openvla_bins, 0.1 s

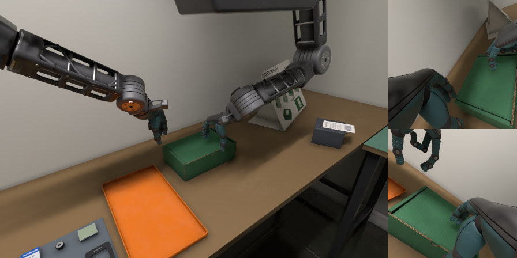R 73 45 776, -2 84 54, -57 -45 69, 76, tips 15 1 125, 24 92 125, 6 92 125, -10 40 66. L -112 24 732, 12 86 50, -8 51 -86, 40, tips 15 -19 125, 24 -74 125, 6 -74 125, -10 -41 66. Base. Camera 513, -4 -89 -46

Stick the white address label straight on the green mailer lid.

128 128 128 128 128 128 200 128 128 128 128 128 128 128 128 128 128 128 128 128 128 128 128 128 128 105 128 128 128 128 128 128 128 128 128 128 128 128 129 115 128
